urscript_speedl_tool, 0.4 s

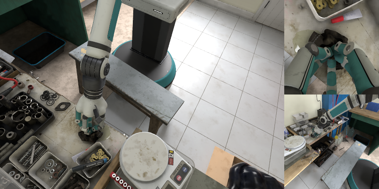R -143 602 229, -13 87 -47, -84 15 51, 3, tips 0 -7 142, 10 -5 144, 7 8 144, -6 9 144, -9 -5 144. Camera 1259, 7 83 55, 100 -9 0

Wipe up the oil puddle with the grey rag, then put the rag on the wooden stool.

speedl(in_tool([-0.003, -0.069, 0.010, 0.03, 0.00, -0.08]), a=5)
rq_move(219)
set_thumb([0.000, 0.000, 0.000])
set_index([0.000, 0.000, 0.000])
set_middle([0.000, 0.000, 0.000])
set_ring([0.000, 0.000, 0.000])
set_little([0.000, 0.000, 0.000])
